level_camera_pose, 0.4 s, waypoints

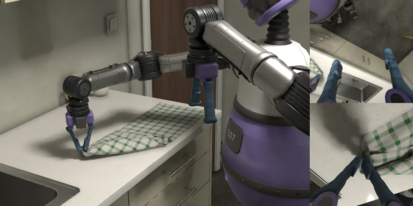R -259 721 1532, 0 100 0, 97 0 23, 2. L 101 435 1116, 0 100 0, 23 0 -97, 100. Camera 763, -1 35 94, 100 2 0
R435680633500600500597500523002 L525609529500600500523500403100

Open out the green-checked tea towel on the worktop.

R435682632500600499597500523000
